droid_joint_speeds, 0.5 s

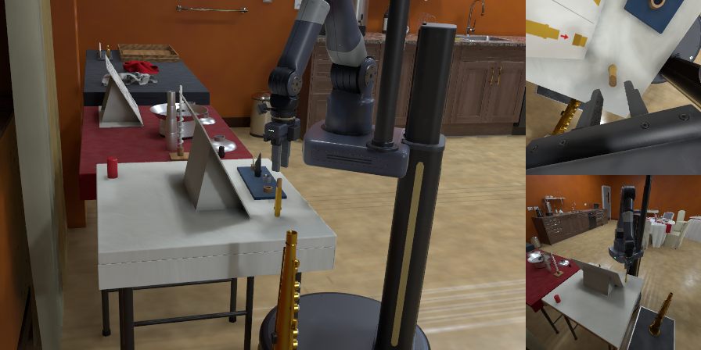R joints -66 35 115 0 30 82, 190 298 149, 0 -1 -100, -26 -97 1, 35. Torso joints 590. Base. Camera -177 1749 638, 26 -91 -33, -96 -29 5

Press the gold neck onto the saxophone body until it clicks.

[-0.01, 0.30, -0.02, 0.00, -0.28, 0.01, 0.68, 0.000, 0.000, 0.000, 0.000]
